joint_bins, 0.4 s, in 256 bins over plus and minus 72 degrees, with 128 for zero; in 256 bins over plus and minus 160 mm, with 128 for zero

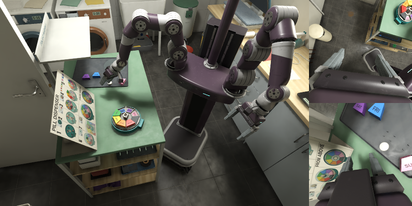R joints 55 17 56 89 -2 -17 45, 323 -560 96, 34 -47 -82, -91 4 -40, 52. L joints 32 2 -2 135 37 43 81, 350 259 308, 33 -28 -90, -64 -77 1, 94. Torso joints 796. Base. Camera 912 165 1009, -54 -30 -79, -54 84 4

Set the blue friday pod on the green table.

138 134 132 122 128 113 94 141 128 128 128 128 128 128 128 255 128 128 128 128
